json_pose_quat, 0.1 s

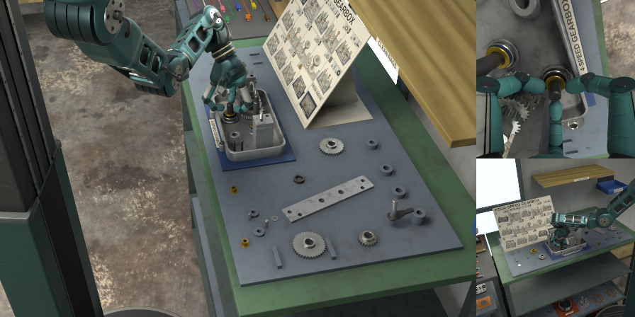R 277 420 919, 0 0 -100, -80 59 0, 30, tips 0 -25 136, 20 11 136, -19 11 136. Base. Camera 385 -923 1941, -5 75 -66, 100 6 -1
{"arm": {"position": [0.277, 0.420, 0.919], "rotation": [0.001, -0.451, 0.893, 0.002], "gripper": 0.030, "thumb": [0.000, -0.025, 0.136], "index": [0.020, 0.011, 0.136], "middle": [-0.019, 0.011, 0.136]}, "base": [0.000, 0.000, 0.000]}

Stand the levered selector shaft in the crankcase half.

{"arm": {"position": [0.277, 0.420, 0.929], "rotation": [0.000, -0.451, 0.892, 0.002], "thumb": [0.000, -0.024, 0.136], "index": [0.020, 0.012, 0.136], "middle": [-0.020, 0.012, 0.136]}}
